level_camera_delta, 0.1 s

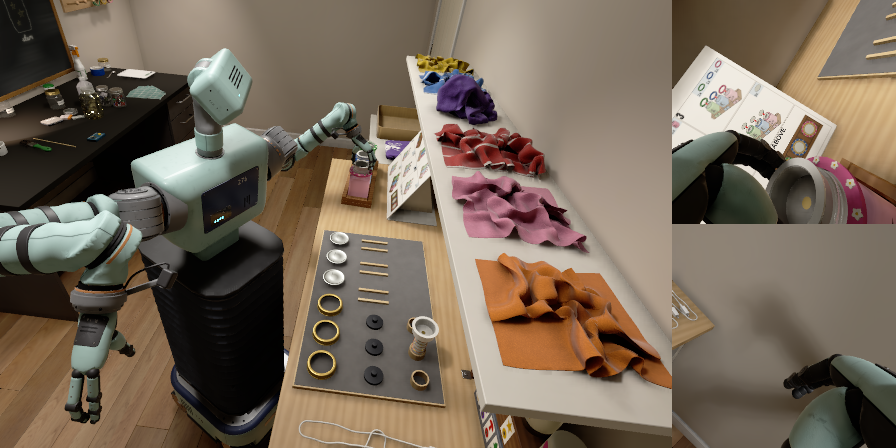R -284 530 292, 0 100 0, -9 0 -100, 81, tips 13 -10 103, 18 89 104, 3 90 105. L 152 693 1301, 1 100 4, -91 -1 42, 53, tips 13 -7 105, 20 -74 105, 5 -72 105. Base. Camera 852, 4 61 79, 100 -7 0

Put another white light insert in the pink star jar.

R500500500500500500500 L500500500500500500485t500493500i500503500m500503500 B500500500
